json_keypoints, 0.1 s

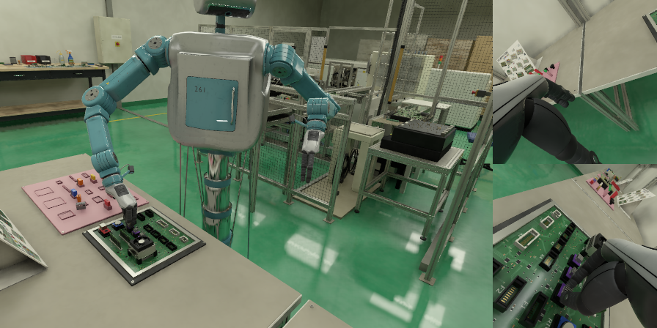R 434 -175 30, 2 3 -100, 55 83 4, 1, tips 15 35 124, 16 56 126, 7 45 63. L 256 376 229, 0 0 -100, -100 0 0, 96, tips 15 12 123, 21 -106 124, 4 -106 125. Base. Camera 1206 347 622, -91 -16 -38, -20 98 6
{"right": {"points": [431.2, -178.1, 150.2, 428.2, -183.3, 29.9, 439.6, -166.0, 30.7], "thumb": [15.2, 34.9, 123.9], "index": [16.0, 56.3, 125.5], "middle": [6.9, 44.8, 63.0]}, "left": {"points": [256.4, 376.5, 349.4, 198.3, 376.4, 229.4, 314.3, 376.3, 229.4], "thumb": [15.1, 12.0, 123.1], "index": [21.2, -105.6, 124.2], "middle": [4.1, -106.2, 125.3]}, "base": [0.0, 0.0, 0.000]}

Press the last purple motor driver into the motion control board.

{"right": {"points": [429.2, -178.8, 141.2, 426.2, -183.8, 21.0, 437.3, -167.1, 21.7], "thumb": [18.2, 48.9, 119.9], "index": [18.0, 43.3, 120.5], "middle": [6.9, 44.8, 62.9]}, "left": {"points": [256.5, 376.6, 349.3, 198.5, 376.4, 229.4, 314.5, 376.3, 229.3]}, "base": [0.1, 0.1, 0.000]}
